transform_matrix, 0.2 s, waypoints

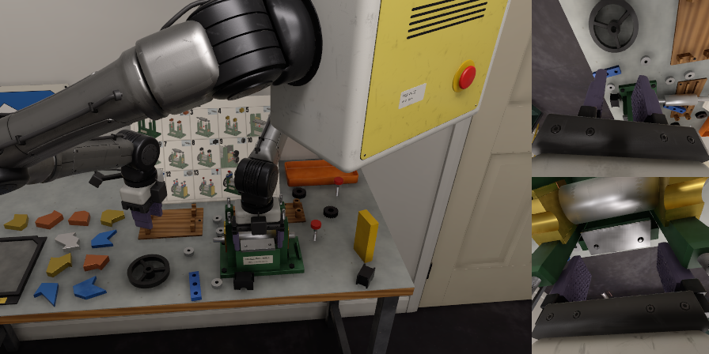R 211 88 119, 0 0 -100, -52 -86 0, 86. L 367 275 177, 0 0 -100, 60 -80 0, 35. Base. Camera -422 521 830, 66 -48 -57, -59 -81 -1
right matrix: 0.856 -0.517 -0.003 0.211 -0.517 -0.856 0.000 0.088 -0.002 0.001 -1.000 0.119; gripper: 0.086
left matrix: 0.803 0.596 -0.002 0.367 0.596 -0.803 -0.002 0.275 -0.003 0.000 -1.000 0.177; gripper: 0.035
base: 0.000 0.000 0.000

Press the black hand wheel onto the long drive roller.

right matrix: 0.857 -0.516 -0.002 0.212 -0.516 -0.857 -0.001 0.088 -0.001 0.002 -1.000 0.171
left matrix: 0.610 0.792 -0.002 0.356 0.792 -0.610 -0.002 0.282 -0.003 -0.001 -1.000 0.153; gripper: 0.027
